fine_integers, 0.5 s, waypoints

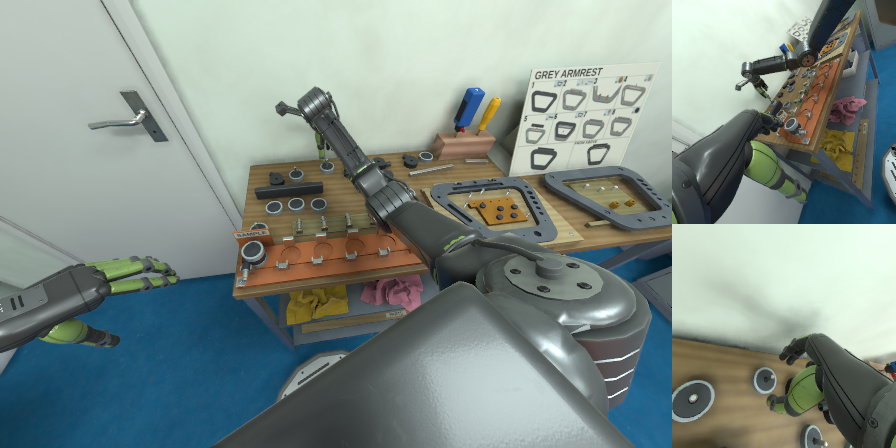R 656 -332 73, 0 -1 -100, 67 -75 0, 57, tips 15 11 124, 24 83 126, 6 83 125, -10 40 66, -22 39 60. L 335 171 156, 10 -29 -95, -33 89 -31, 96, tips 15 12 123, 21 -106 124, 4 -106 125, -13 -107 122, -28 -104 102. Base. Head -30 52. Camera 87 -37 513, 53 -31 -79, -50 -87 0
65579,-33167,7328,29303,11182,-98,5718,1513,1071,12422,2362,8286,12562,620,8292,12512,-1006,4023,6633,-2164,3911,5990,33490,17068,15617,-5371,30130,-4771,9600,1502,1196,12309,2111,-10564,12424,399,-10618,12530,-1256,-10691,12154,-2816,-10436,10223,0,0,0,-5243,9093

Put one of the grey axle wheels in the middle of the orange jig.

66073,-33129,2637,29300,11177,-96,5697,1527,1052,12422,2369,8241,12561,698,8293,12515,-962,4027,6612,-2089,3897,5971,33492,17071,15607,-5373,30132,-4765,9600,1500,1195,12310,2112,-10563,12425,400,-10616,12531,-1257,-10692,12153,-2817,-10435,10224,-18,-14,-1,-5235,9088
